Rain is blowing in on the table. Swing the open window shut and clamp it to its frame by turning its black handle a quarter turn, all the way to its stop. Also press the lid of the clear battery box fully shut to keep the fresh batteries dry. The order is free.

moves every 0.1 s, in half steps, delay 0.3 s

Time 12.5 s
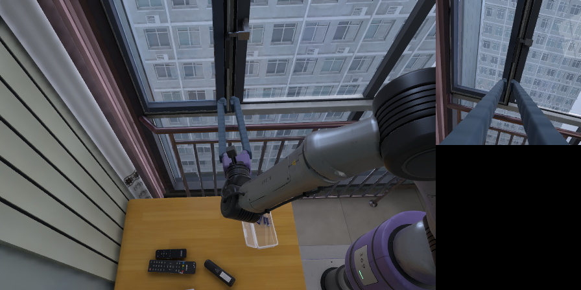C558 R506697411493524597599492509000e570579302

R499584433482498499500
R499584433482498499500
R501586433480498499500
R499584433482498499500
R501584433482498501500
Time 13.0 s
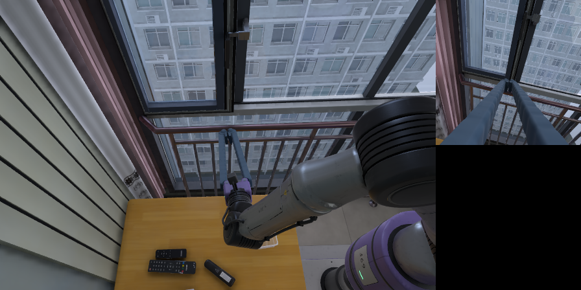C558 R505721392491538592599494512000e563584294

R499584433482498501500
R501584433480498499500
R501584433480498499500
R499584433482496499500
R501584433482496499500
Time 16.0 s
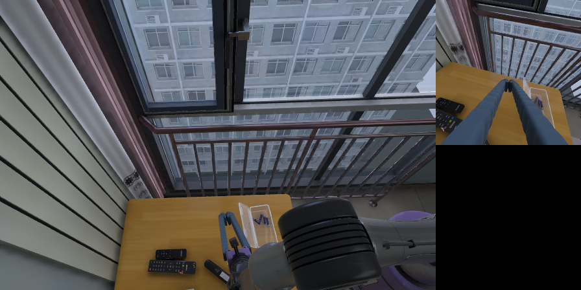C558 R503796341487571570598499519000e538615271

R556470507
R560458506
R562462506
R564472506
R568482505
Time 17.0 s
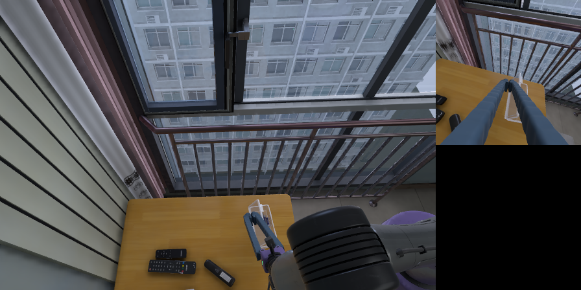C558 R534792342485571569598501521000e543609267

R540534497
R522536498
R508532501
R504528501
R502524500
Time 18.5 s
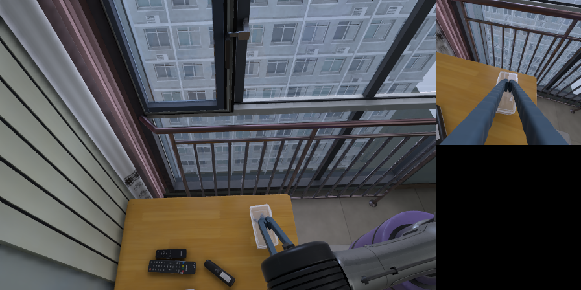C558 R546805341486571569598500520000e535626260

hold
R500492500
R502456500498500498540
R503420495500500500540
R505404483500500500540
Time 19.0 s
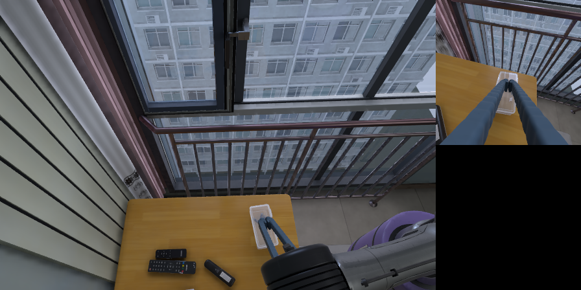C558 R546805340486571569598500520000e535625259

R503412467500500500540
R501422455502502500540
R503440455502502500540
R501458459502502500540
R500478478502500500535
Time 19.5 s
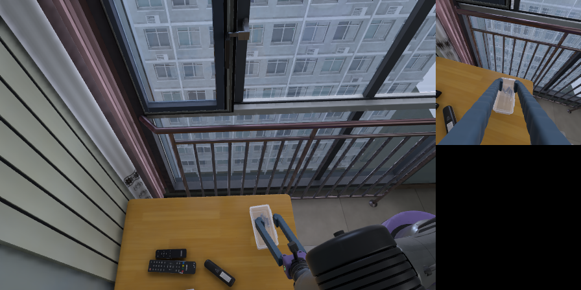C558 R547784334486571569598500520069e553601258

R500488488
R502494498
hold
hold
hold
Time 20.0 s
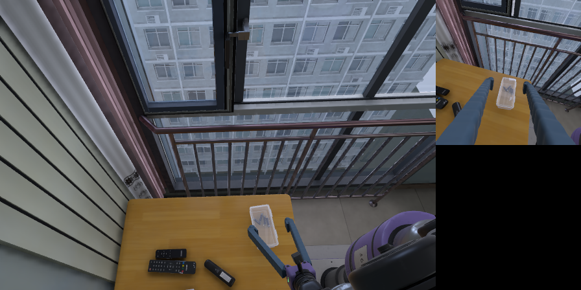C558 R547778328486570570598500520120e560595254

hold
hold
hold
hold
hold
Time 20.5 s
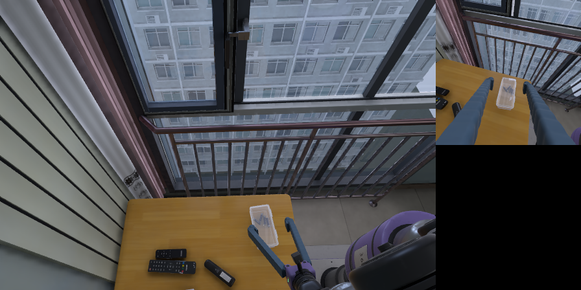C558 R546778328486570570598500520120e560595254

hold
hold
hold
hold
hold
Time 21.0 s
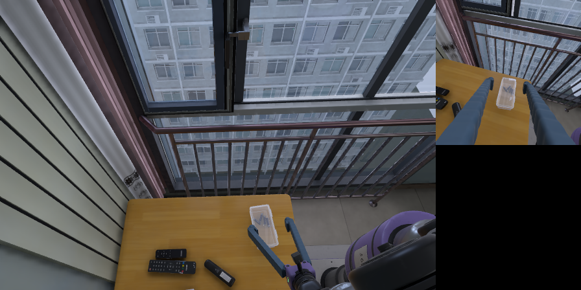C558 R546778328486570570598500520120e560595254

done
